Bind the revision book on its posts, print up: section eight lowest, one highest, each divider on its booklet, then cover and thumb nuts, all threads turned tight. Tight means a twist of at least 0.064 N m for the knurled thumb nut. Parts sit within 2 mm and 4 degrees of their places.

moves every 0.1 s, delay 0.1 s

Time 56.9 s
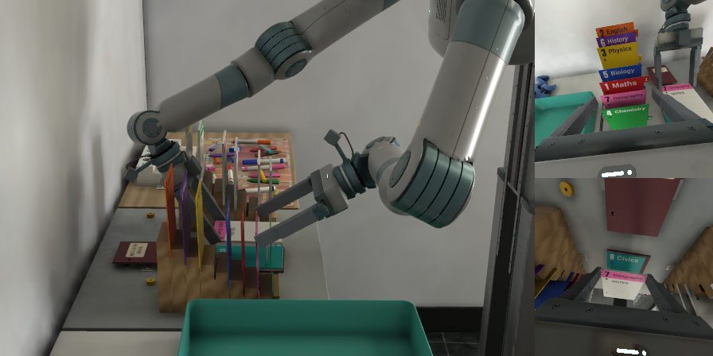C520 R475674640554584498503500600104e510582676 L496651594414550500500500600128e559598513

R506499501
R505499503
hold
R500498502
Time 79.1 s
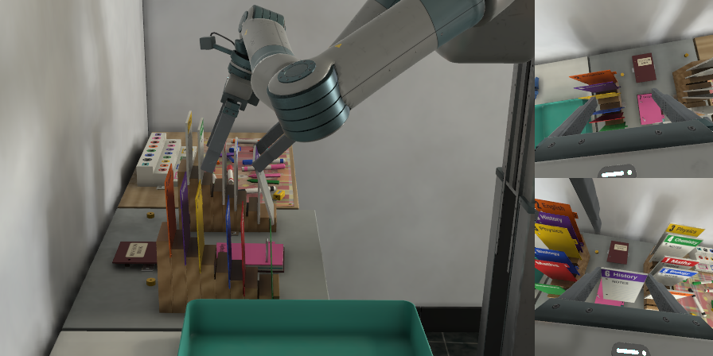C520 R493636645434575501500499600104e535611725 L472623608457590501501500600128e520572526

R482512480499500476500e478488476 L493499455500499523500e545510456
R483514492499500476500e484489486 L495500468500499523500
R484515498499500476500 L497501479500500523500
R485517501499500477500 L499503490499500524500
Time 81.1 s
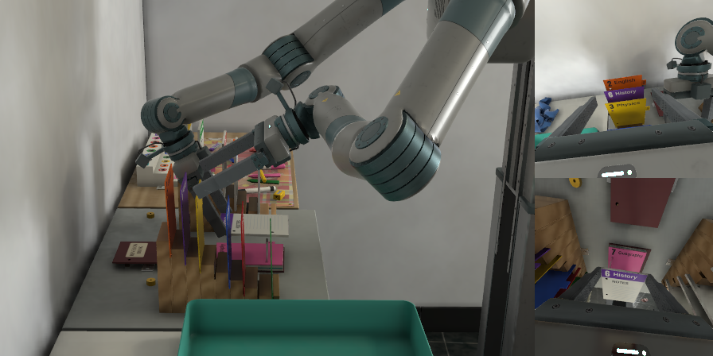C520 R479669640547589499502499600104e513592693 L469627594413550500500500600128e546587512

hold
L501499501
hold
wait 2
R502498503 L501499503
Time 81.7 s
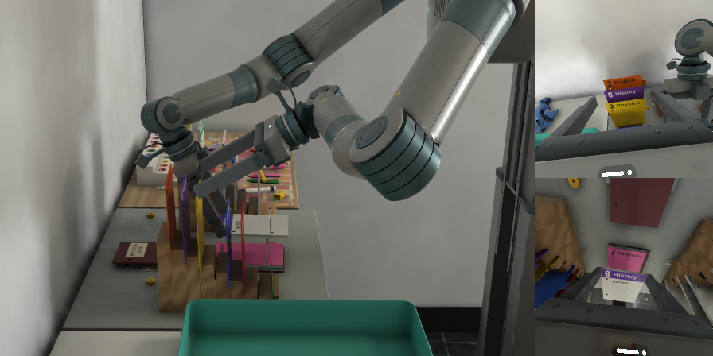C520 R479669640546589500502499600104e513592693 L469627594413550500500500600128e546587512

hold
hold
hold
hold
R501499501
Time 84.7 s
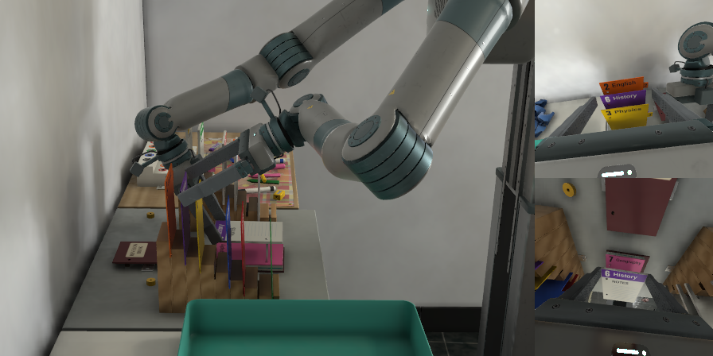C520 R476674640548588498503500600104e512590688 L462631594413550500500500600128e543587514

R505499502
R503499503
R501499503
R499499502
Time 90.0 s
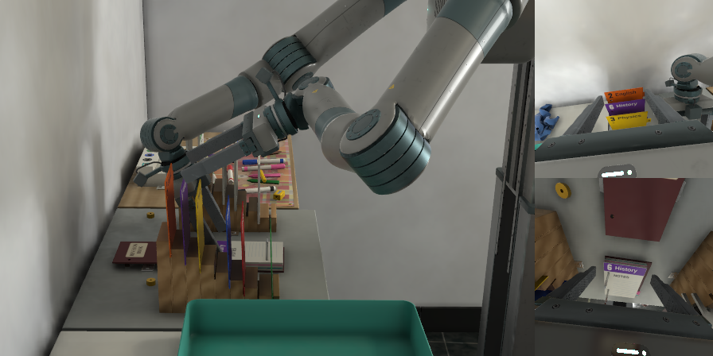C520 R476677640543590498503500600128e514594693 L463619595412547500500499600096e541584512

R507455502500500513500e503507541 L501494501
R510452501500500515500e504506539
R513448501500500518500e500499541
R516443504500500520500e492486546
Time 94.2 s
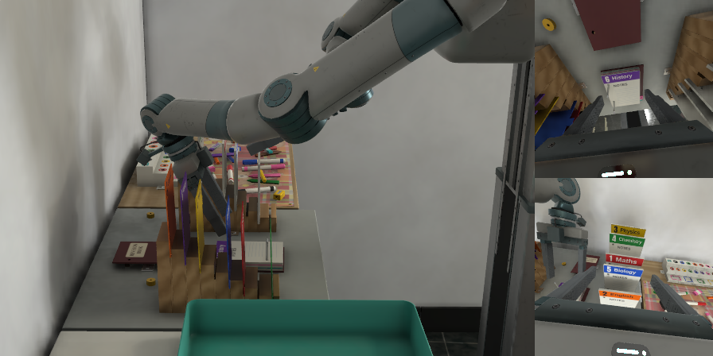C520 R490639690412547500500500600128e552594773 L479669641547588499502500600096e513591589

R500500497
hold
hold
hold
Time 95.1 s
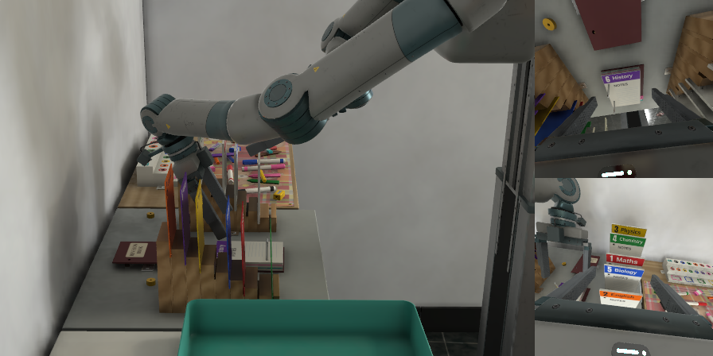C520 R490639689412547500500500600128e552594773 L479669641547588499502500600128e513592589

L501498499
L501495499
L501487499
L501477499500500502500
L500464499500500505500e493491478
L500454498500500509500e489484465
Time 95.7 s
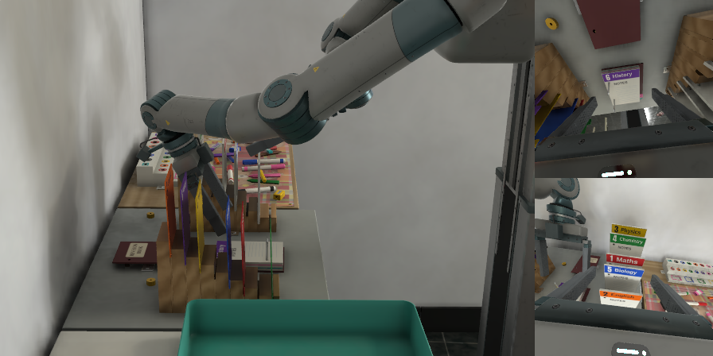C520 R490639690412547500500500600128e552594773 L479663641545589499502500600128e512591585

R501499499 L501447496500500513500e484473454
L502446492500500516500e483467448
L503445483501500517500e486465444
L503446473501500518500e489462440
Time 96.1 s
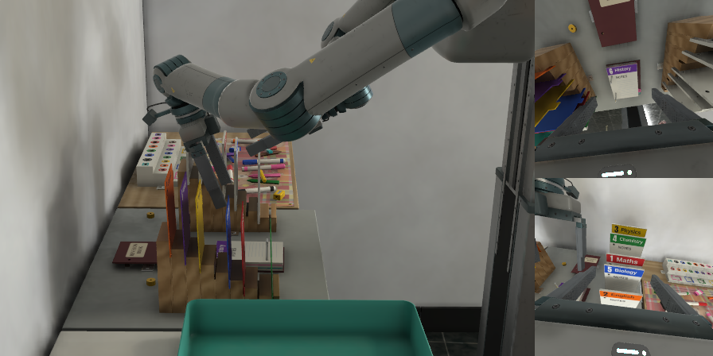C520 R490639689412547500500500600128e552594773 L478648639531595499502501600128e507582569

L503446462501499518500e496464437
L503449454501499519500
L502456449501499519500
L501465447500500519500
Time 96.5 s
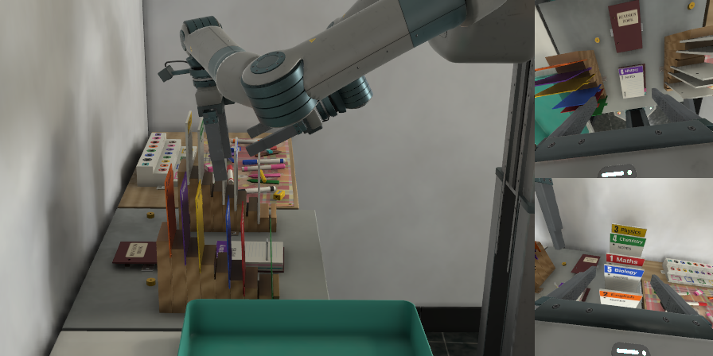C520 R490639689412547500500500600128e552594773 L479631627509600500502500600128e508571547

L499477447500500519500
L497487448500500519500
L494494451500500519500
L492497455500500519500
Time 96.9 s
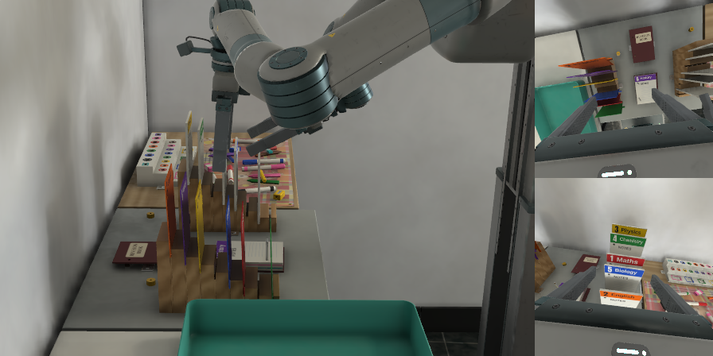C520 R490639689412547500500500600128e552594773 L478623608483599501501500600128e516568528

L490499461500499519500
L489500469500499519500
L488499478500499519500
L488499487500500520500
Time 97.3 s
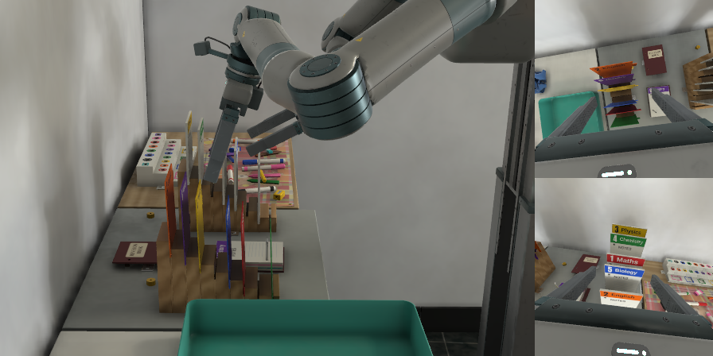C520 R490639689412547500500500600128e552594773 L474623596462593501501500600128e526568516

L489499493500500520500
L491499497500500520500
L493499499500500520500
L496500500500499520500
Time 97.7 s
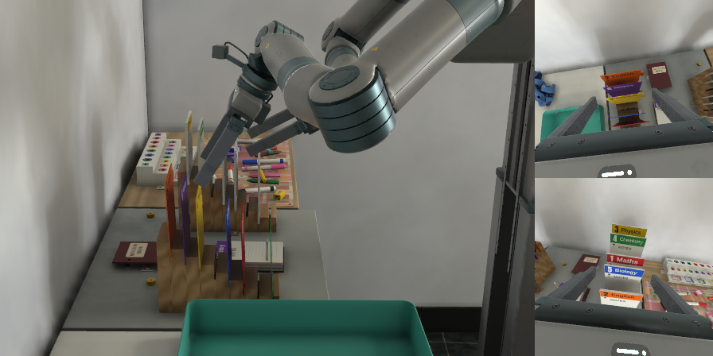C520 R490639689412547500500500600128e552594773 L470623594444583501501500600128e532573512

L498502501500499520500
L500503501500499520500
L501505500500500520500
L501506500500500519500
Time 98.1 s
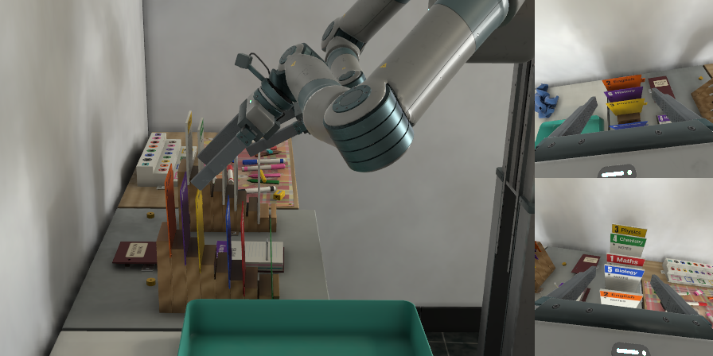C520 R490639689412547500500500600128e552594773 L469624594427568500500500600128e538580512

L501506500500500517500
L501505500499500515500
L501503501500500510500
L501501501500500506500
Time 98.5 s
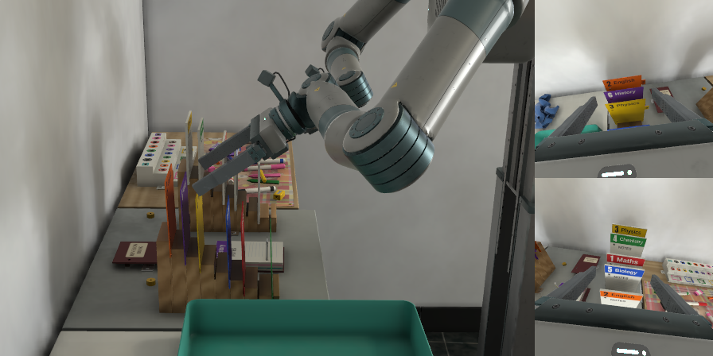C520 R490639689412547500500500600128e552594773 L469626594415553500500500600128e544586512

L501500500500500503500
hold
hold
hold
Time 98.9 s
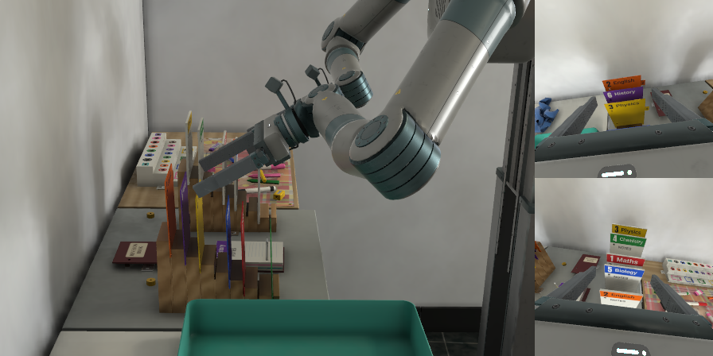C520 R490639689412547500500500600128e552594773 L469627595413550500500500600128e545587512

L499501500
L495502500
L491505500
L488507500
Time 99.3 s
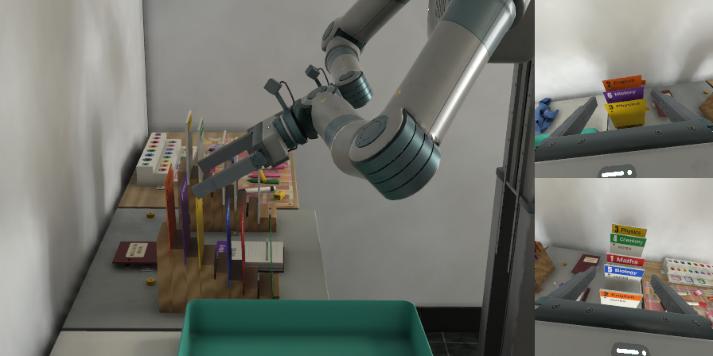C520 R490639689412547500500500600128e552594773 L468628594413550500500500600128e545587512

L487508500
L487507499
L491505500e494498502
L495502500
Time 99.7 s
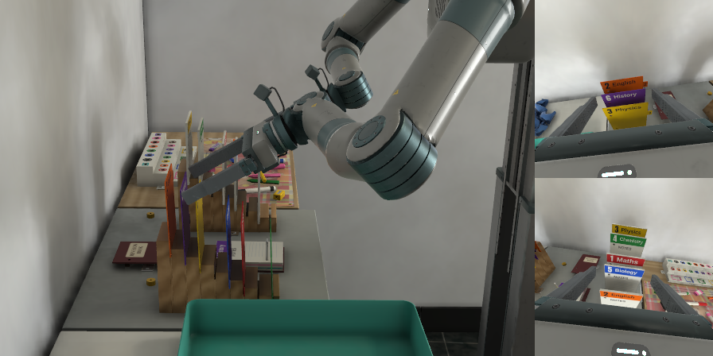C520 R490639689412547500500500600128e552594773 L463631594413550500500500600128e544587513

L498501500
hold
hold
hold
L502499500500500501500
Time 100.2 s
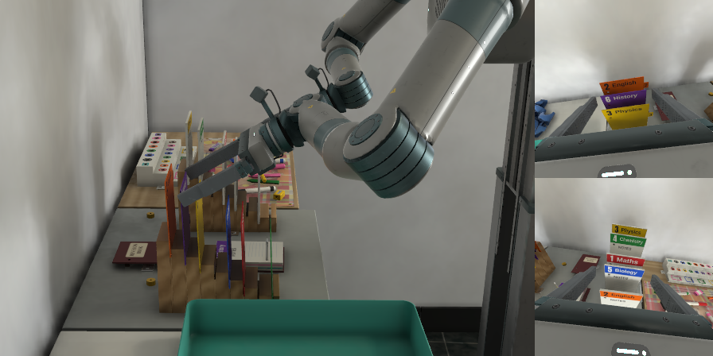C520 R490639689412547500500500600128e552594773 L462631594413550500500500600128e543587513

L503499500
L504499501500500502500
L504499501
hold
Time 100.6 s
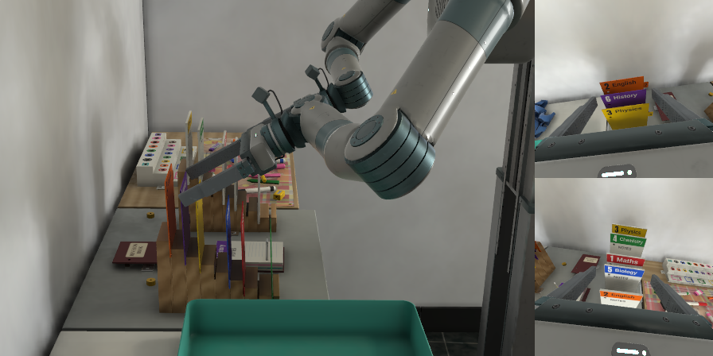C520 R490639689412547500500500600128e552594773 L463631594413549500500500600128e544588513

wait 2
L500499500
L499499499500500499500
L498499499500500498500
hold
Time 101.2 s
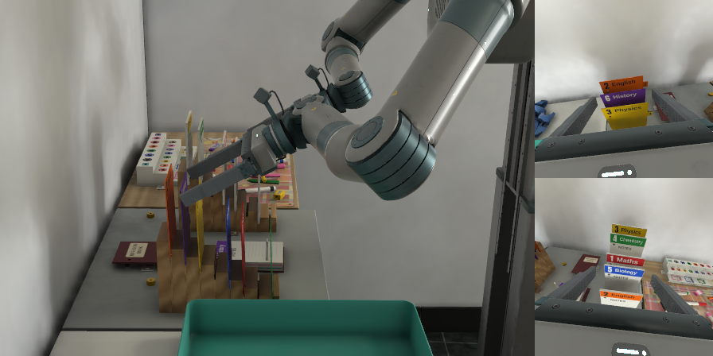C520 R490639689412547500500500600128e552594773 L463631594413549500500500600128e544587513

hold
L500499500
hold
hold
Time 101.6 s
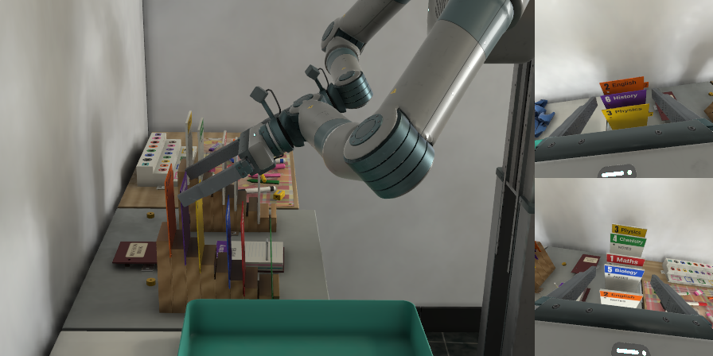C520 R490639689412547500500500600128e552594773 L462631594413550500500500600128e543587513

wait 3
L503499500500500501500
L504499501
L505499501500500502500
hold
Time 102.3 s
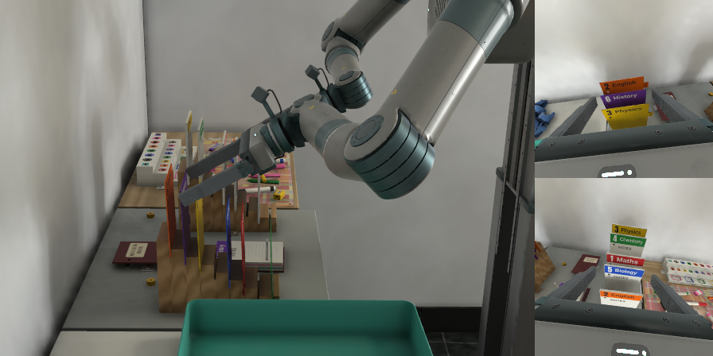C520 R490639689412547500500500600128e552594773 L463631595413549500500500600128e544587513

hold
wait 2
L500499499
L499499499500500499500
L498499499
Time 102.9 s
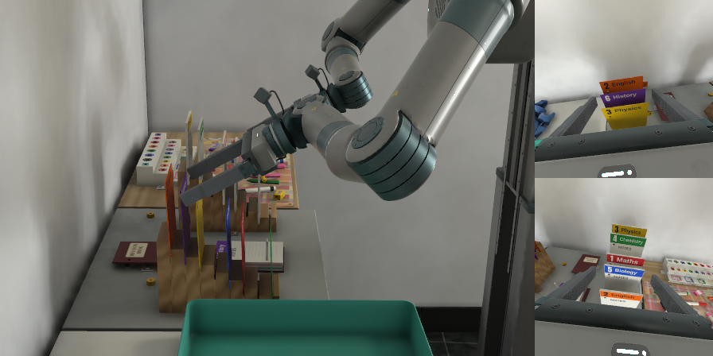C520 R490639689412547500500500600128e552594773 L463631594413549500500500600128e544588513

L498499500500500498500
L500500500500500499500
hold
hold
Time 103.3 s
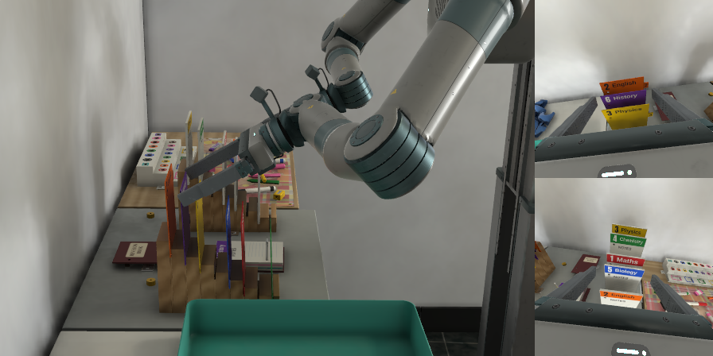C520 R490639689412547500500500600128e552594773 L462631594413550500500500600128e544587513

hold
L501499500500500500468
hold
hold
hold
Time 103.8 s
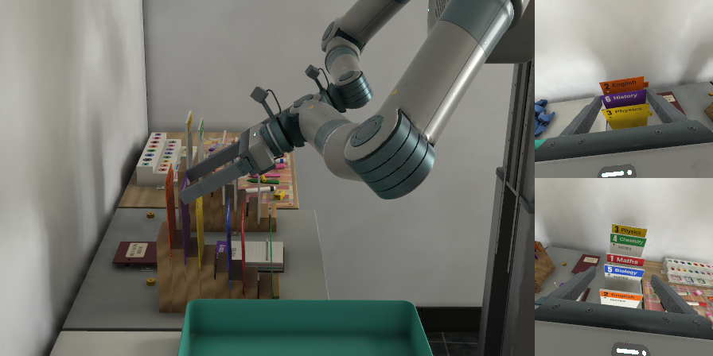C520 R490639689412547500500500600128e552594773 L462631594413550500500500600104e544587513

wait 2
L501498500
L501495500
L501490500
L501479503
L501469508e486491504
L501465525e476496518
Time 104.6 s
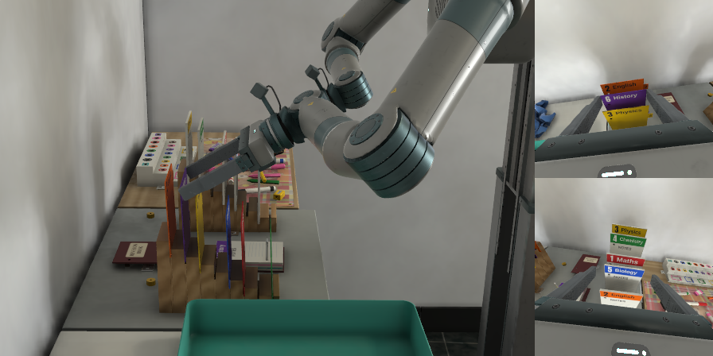C520 R490639689412547500500500600128e552594773 L462627595413550500500500600104e542586513

L500469542e467504535
L500481557500500496500e461513552
L500492565500500492500e459515562
L500502568500500486500e459512568
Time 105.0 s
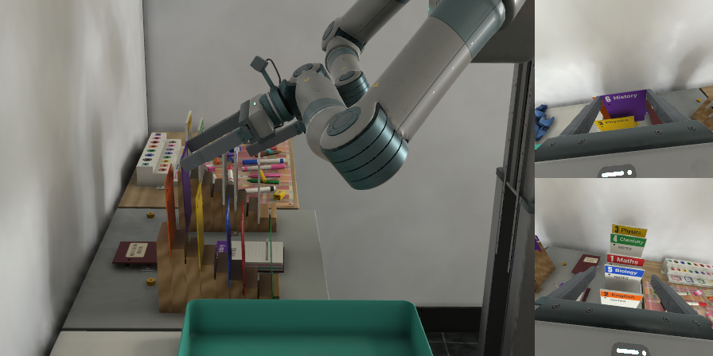C520 R490639689412547500500500600128e552594773 L462618611415553500500500600104e530588528

L500509568500500481500e461507571
L501514563500501477500e466503568
L502516556500501476500e471499561
L503518541500501475500
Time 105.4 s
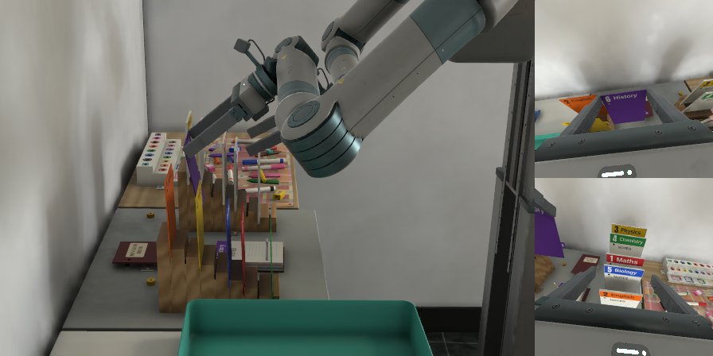C520 R490639689412547500500500600128e552594773 L462622631428569499500500600104e518590550

L503519525501501475500
L504522511501501475500
L505524504501501476500
L506526500500500476500
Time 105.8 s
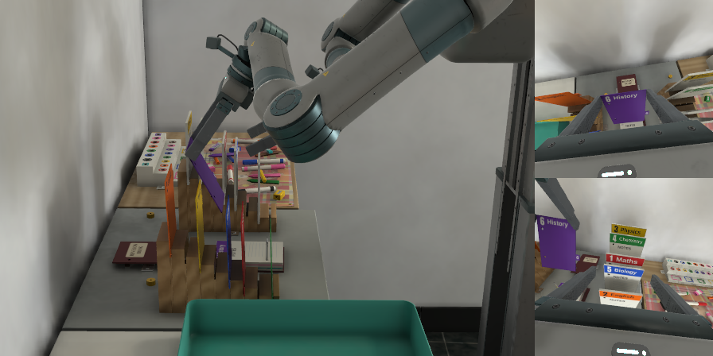C520 R490639690412547500500500600128e552594773 L462629640451587500501500600104e514589559

L507527500500500476500
L508528500500500476500
L509530500500501476500
L511531500500501476500
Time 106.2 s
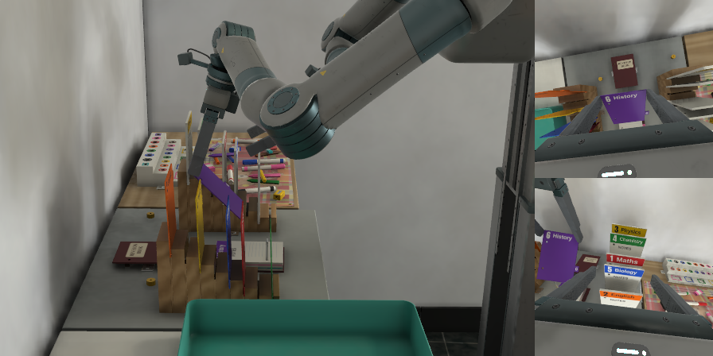C520 R490639689412547500500500600128e552594773 L464639640477597500501500600104e513590564

L513533500500500476500
L515534500500500476500
L516535500500500476500
L518535500500500476500
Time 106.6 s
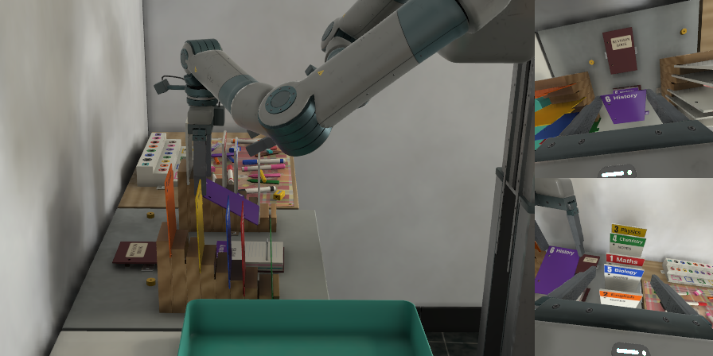C520 R490639689412547500500500600128e552594773 L468650640506600500502500600104e513591572

L520536500500500476500
L522536500500501476500
L523535500500501478500
L519527499500500483500
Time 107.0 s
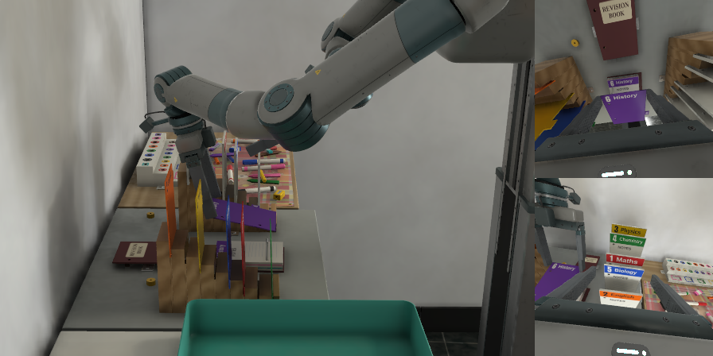C520 R490639690412547500500500600128e552594773 L475664641537593499503500600104e513591583

L514518499499500488500
L508509499
hold
hold
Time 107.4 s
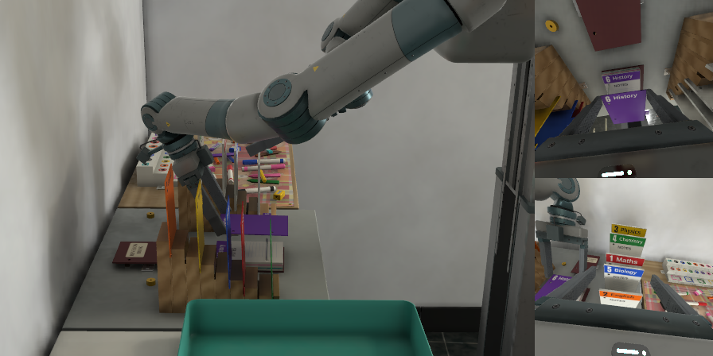C520 R490639690412547500500500600128e552594773 L479669641547588498502500600104e513591589

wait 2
R500499499 L501499499
R498500499 L499500499
R496501499 L498501499
R495502499 L496501499
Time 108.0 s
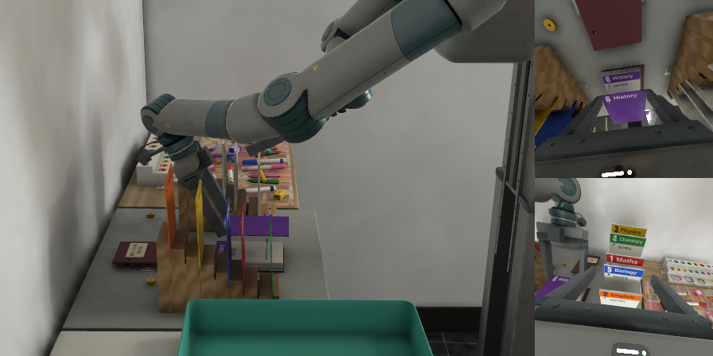C520 R489639689412547500500500600128e551594773 L478669640547588498503500600104e512591590

R495502499 L496501499
R496502499 L496501499500500500500
R496502499 L497501499
R496502499 L498503499
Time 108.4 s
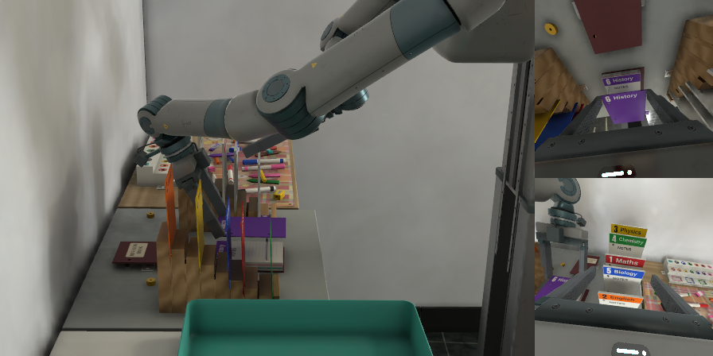C520 R487640690412547500500500600128e551594773 L477670641547588498503500600104e512590592

R496502499 L499504499
R495502499 L500506499
R495502499 L500505500
R495502499 L501505499
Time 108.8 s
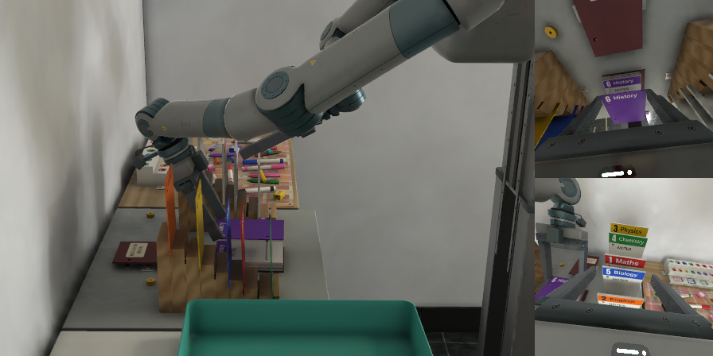C520 R485642690412547500500500600128e550594772 L476672641547588498503500600104e512589594

R495502499 L501503499
R495502499 L500502499
R495502499e493497499
R495502499e493497499 L501499498
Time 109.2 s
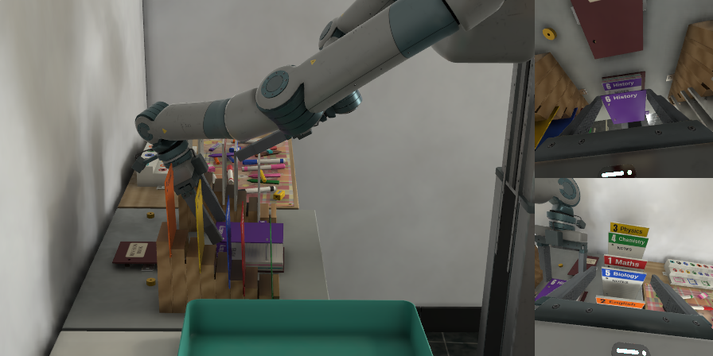C520 R483643690412547500500500600128e550594772 L476674641547588498503500600104e512589596

Re494497499 L503499498
L505499499
hold
L502499500
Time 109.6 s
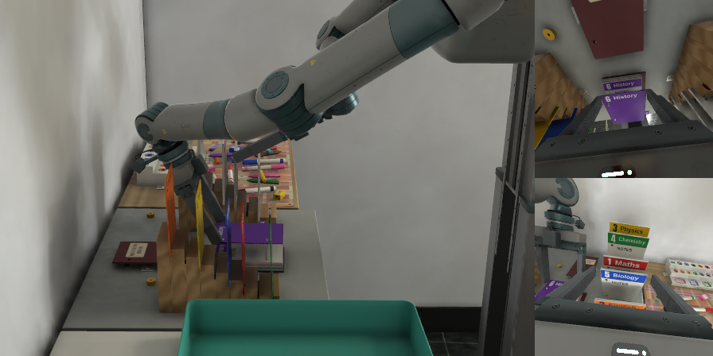C520 R482643689412547500500500600128e548593772 L476674641547588498503500600104e512590595

L500500500
L498500499
hold
L501499498
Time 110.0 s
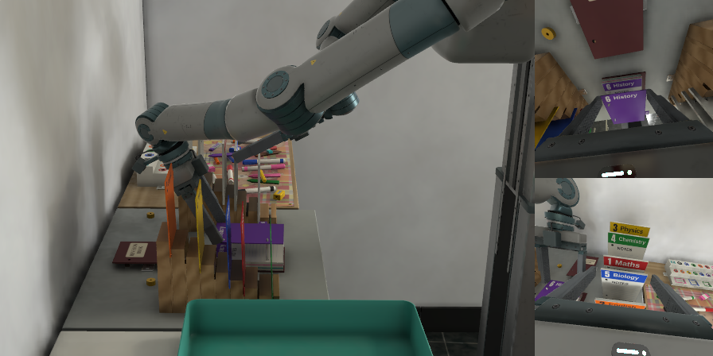C520 R482643689412547500500500600128e548593772 L476674641547588498503501600104e512589596

R500499499 L503499498
L505499499
hold
L502499501
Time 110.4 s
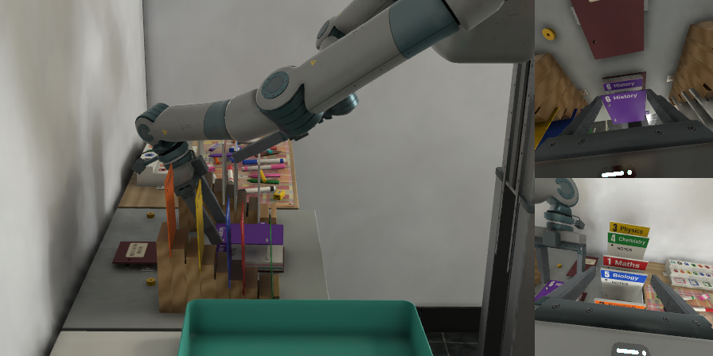C520 R482643689412547500500500600128e548593772 L476674641547588498503500600104e512590595

L500499500
L498499499
hold
L501499498
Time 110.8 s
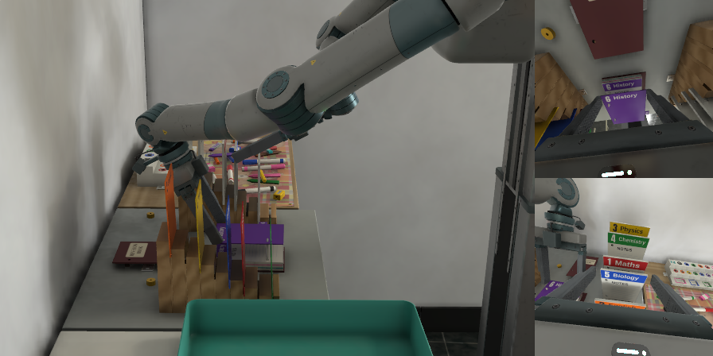C520 R482643690412547500500500600128e548593772 L476674641547588498503501600104e512589596

L502500498
L503501499
L502502499
L502501500
